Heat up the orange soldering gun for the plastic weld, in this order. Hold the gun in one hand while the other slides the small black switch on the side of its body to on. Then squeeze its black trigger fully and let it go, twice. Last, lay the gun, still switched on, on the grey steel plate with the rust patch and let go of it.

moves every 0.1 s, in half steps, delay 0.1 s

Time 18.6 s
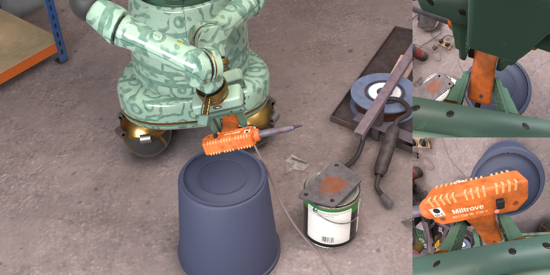C539 R501751564526596513404525508054e427673590 L501754572521577439403525499041e527707667

hold
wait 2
R502498500500504498518
hold
hold
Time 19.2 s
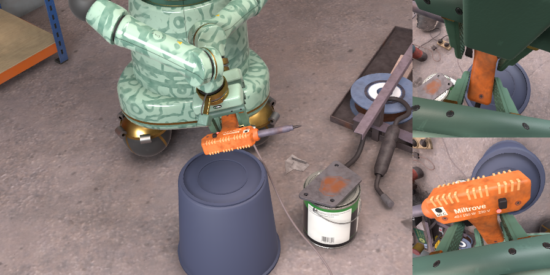C539 R501750564527595513404526508072e427673590 L500754572521577439403525498041e526707667

hold
hold
R500498502500500500460
R500498502500500500460
R498498502500500500460
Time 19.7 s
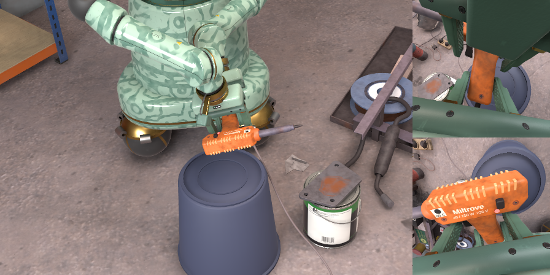C539 R501750564527595513404526509055e427673590 L501754572521577440403525498041e527707667

R500498500500500500490 L498496500498498500500
R502498500502502500490
R502498500502502498490
hold
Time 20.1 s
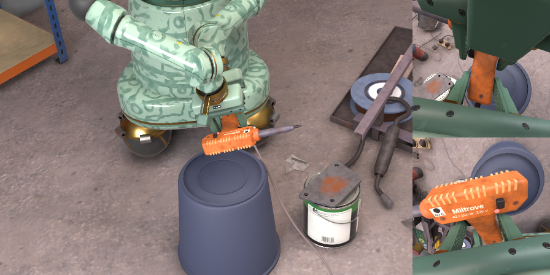C539 R501751564526596513404525508054e427673590 L501754572521577440403525498041e526707666

hold
hold
hold
hold
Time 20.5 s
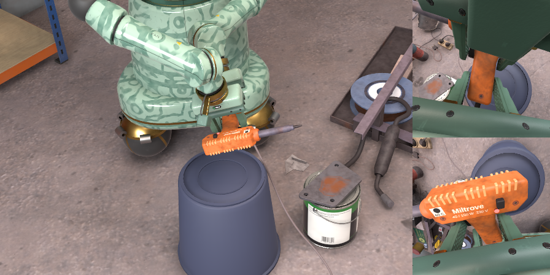C539 R501750564527595513404526508054e427673590 L501754572522577440403526498041e526707666

R502498502500502500522
hold
hold
hold
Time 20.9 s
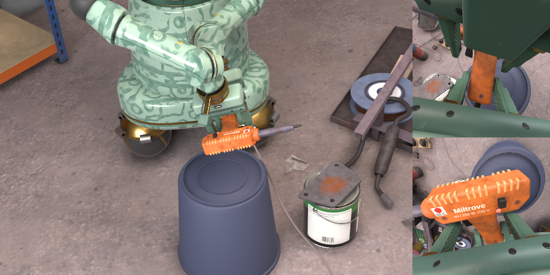C539 R501750564526596513404526508076e427673590 L500754572522577440403525497041e526707667

R496488499
R491468495
R483446493
R471430492
